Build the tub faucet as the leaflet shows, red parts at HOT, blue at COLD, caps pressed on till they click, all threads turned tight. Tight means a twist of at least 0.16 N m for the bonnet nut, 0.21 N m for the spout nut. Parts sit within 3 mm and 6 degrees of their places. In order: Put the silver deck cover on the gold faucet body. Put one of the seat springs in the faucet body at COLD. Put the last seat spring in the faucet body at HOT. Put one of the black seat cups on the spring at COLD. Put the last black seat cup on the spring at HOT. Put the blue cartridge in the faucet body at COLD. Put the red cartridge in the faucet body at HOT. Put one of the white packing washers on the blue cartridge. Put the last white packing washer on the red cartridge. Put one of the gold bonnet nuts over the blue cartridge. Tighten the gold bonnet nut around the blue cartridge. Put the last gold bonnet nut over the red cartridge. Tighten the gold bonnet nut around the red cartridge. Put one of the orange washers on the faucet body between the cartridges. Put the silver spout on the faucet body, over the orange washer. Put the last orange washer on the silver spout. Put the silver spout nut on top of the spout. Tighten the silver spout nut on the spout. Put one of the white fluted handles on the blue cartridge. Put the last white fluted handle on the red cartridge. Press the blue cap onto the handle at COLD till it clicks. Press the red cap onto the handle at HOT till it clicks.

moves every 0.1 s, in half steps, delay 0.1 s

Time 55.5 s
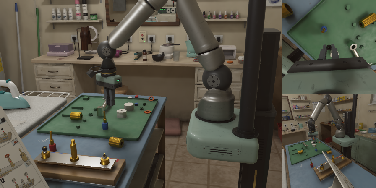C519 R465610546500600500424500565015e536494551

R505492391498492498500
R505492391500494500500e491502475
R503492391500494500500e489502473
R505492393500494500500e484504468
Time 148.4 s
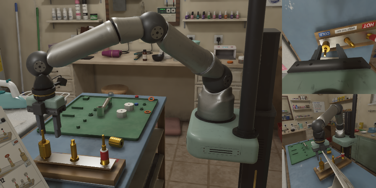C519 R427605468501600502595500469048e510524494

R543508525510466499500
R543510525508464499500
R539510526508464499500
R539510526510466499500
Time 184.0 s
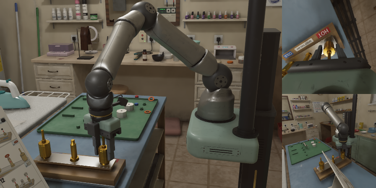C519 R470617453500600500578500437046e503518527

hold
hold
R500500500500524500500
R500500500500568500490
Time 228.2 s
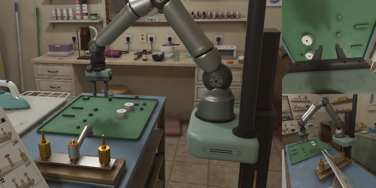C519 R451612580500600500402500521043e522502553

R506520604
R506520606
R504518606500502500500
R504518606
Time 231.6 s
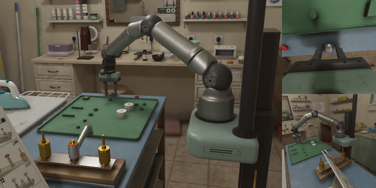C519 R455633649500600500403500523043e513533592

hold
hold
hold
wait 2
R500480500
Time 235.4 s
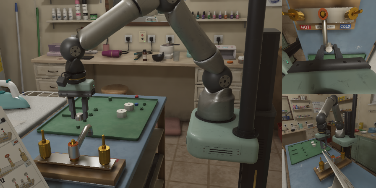C519 R447597480500600500401500516031e521503516

R495504410
R496512434
R497518460
R498518480
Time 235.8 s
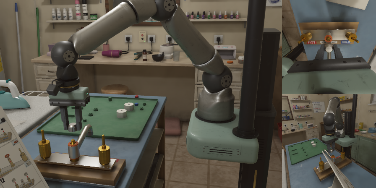C519 R446598461500600500401500516031e517509507

R499516492
hold
hold
hold
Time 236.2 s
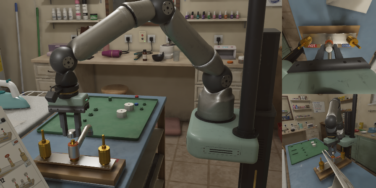C519 R445601458500600500401500516031e516511506

hold
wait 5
R500510500
R500518500
R500518500
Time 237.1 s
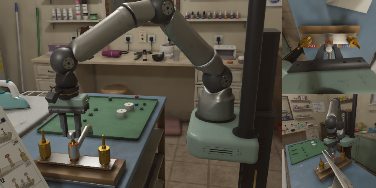C519 R445602458500600499401500516031e516511506

R500514500
R500512500
R500510500
hold
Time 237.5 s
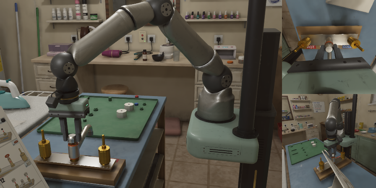C519 R445605458500600500401500516031e515512505

hold
hold
R500500500500546500500
R500500500500590500500
R500500500500606500500
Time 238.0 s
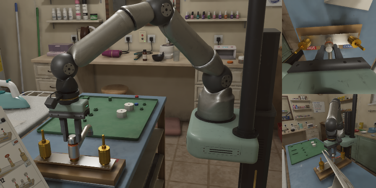C519 R445606458500600500404500529031e515512504

R500500500502606500500e516502468
R500500500502606500500
R500500500500608500500
R500500500500608500500
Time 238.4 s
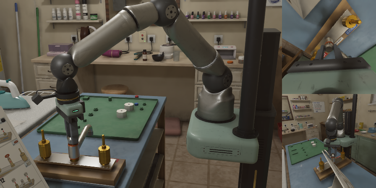C519 R445606458500600500455500589031e519512498

R500500500500608500500
R500500500500606500500
R500500500500606500500
R500500500500608500500
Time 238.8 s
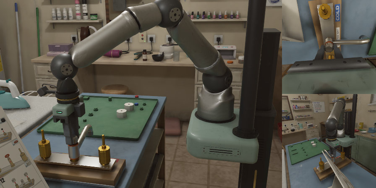C519 R445606458500600500535500594031e522513493

R500500500500608500500e516510468
R500500500500608500500
R500500500500608500500
R500500500500606500500
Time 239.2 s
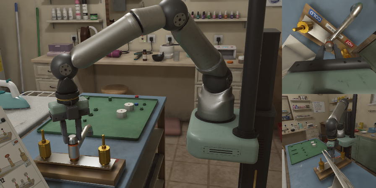C519 R445606458500600500592500539031e525515487

R500500500502606500500
R500500500500608500500
R500500500500600500500
R500500500500562500500
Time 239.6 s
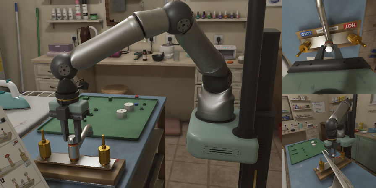C519 R445606458500600500591500459031e528517482

R500500500500522500500
hold
hold
R500500500500500500511
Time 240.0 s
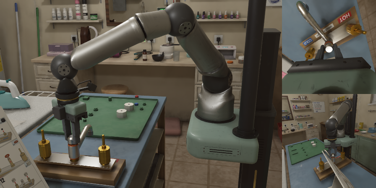C519 R445606458500600500576500436031e528518480

hold
hold
hold
R500500500500476500500
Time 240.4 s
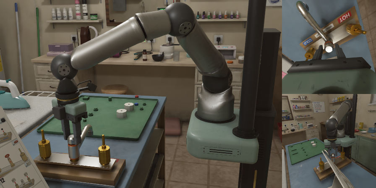C519 R445606458500600500576500435042e528518480

R500500500500434500500
R500500502500406500500
R500500500500398500500
R500500500500396500500
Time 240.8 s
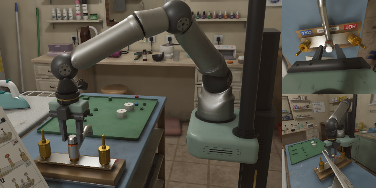C519 R445606459500600500598500482042e527516483

R500500500500396500500e490492519
R500502500500396500500
R500500498500396500500
R500498502500396500500
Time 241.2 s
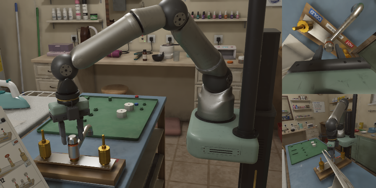C519 R445606458500600500582500558042e524514488

R500500502500396500500
R500502500500396500500
R498500500500396500500
R500498500500398500500
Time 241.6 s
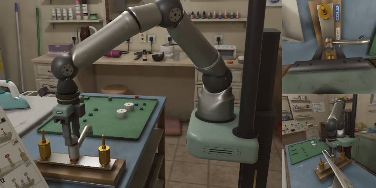C519 R445606458500600500516500599042e521513494

R500500500500398500500
R500500500500396500500
R500500500500396500500
R500500498500396500500e490500515
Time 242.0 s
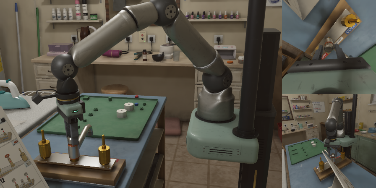C519 R445606459500600500441500581042e518512500

R500500498502396500500
R502500500502396500500
R500500502500396500500
R500500500500396500500
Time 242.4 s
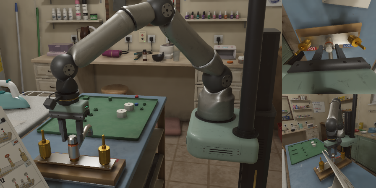C519 R445606458500600500401500514042e516512504

R500500500500396500500
R500500500500396500500
R500500500500396500500
R500502498500396500500
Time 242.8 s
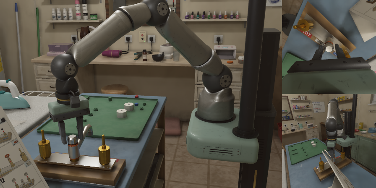C519 R445606459500600500420500439042e512513509

R500500500500398500500
R500500502500398500500
R500500500500396500500
R500500500500420500500
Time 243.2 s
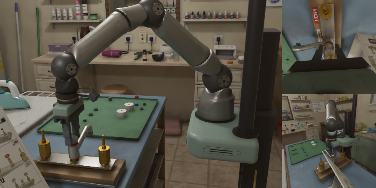C519 R445606459500600500487500401042e509514514

R500500500500462500500
hold
hold
R500500500500500500480
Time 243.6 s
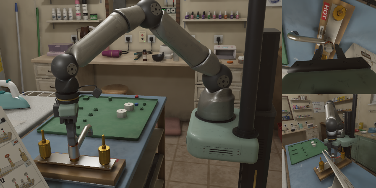C519 R445606458500600500514500401042e507515517

hold
hold
hold
R500500500500508500500
R500500500500544500500
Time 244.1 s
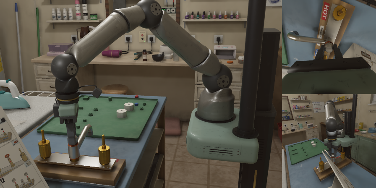C519 R445606458500600500514500401030e507515517

R500500500500584500500e515492476
R500500500500602500500
R500500500500604500500
R500500500500604500500
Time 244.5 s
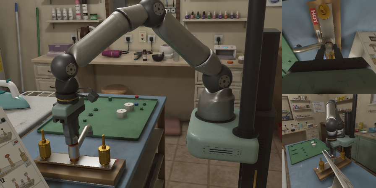C519 R445606458500600500462500408030e510514513

R500500500500604500500
R500500500500604500500
R500500500500604500500
R500500500500604500500
